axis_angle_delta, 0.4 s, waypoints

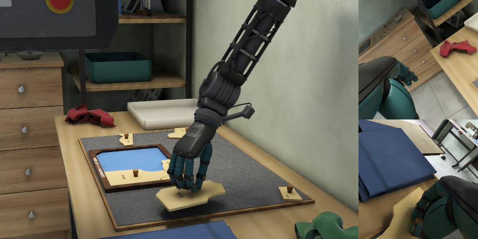R -32 -336 71, 0 -1 -100, -50 86 -1, 6, tips 16 39 123, 22 60 123, 4 59 122, -12 69 122. L 460 -4 332, 0 0 -100, -100 0 0, 96, tips 15 12 123, 21 -106 124, 4 -106 125, -13 -107 122. Base. Camera -971 -9 478, 93 -29 -25, -29 -96 1

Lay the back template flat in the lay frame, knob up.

right position: 15.2 3.0 0.6; rotation: 0.04 0.27 -0.96 2.3; gripper: 0.0; thumb: -0.1 0.5 -0.2; index: -0.1 -0.3 -0.1; middle: 0.1 -0.3 -0.2; ring: 0.0 0.0 0.0
left position: 0.0 0.0 0.0
base: 0.0 0.0 0.0
